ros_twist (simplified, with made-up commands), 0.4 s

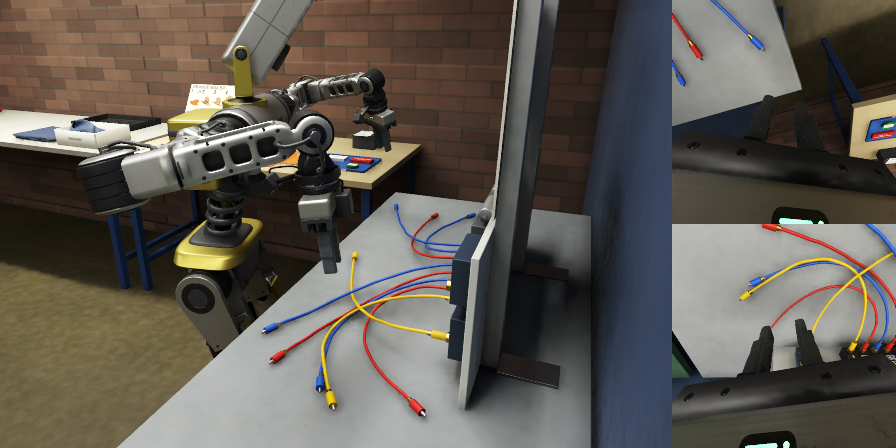R 314 -431 206, 13 1 -99, 0 100 1, 29. L 334 417 196, 17 26 -95, -67 74 8, 28. Base. Camera 446 -1173 569, -15 92 -37, 99 16 -1

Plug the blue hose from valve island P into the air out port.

right_twist: {linear: {x: 0.000, y: 0.000, z: 0.000}, angular: {x: 0.00, y: 0.00, z: 0.00}}
right_gripper: {position: 0.029}
left_twist: {linear: {x: 0.020, y: -0.012, z: -0.014}, angular: {x: 0.13, y: -0.11, z: 0.69}}
left_gripper: {position: 0.028}
cmd_vel: {linear: {x: 0.000, y: 0.000}, angular: {z: 0.000}}
